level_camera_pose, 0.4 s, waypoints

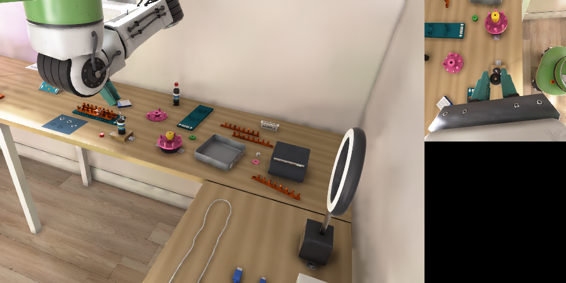R -318 529 1043, 52 85 -9, -18 0 -98, 27. Base. Camera 684, 4 55 84, 100 -7 0
R420632511552585491482500402027 B500500500

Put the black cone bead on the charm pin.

R424635509552585491483500401000 B500499499
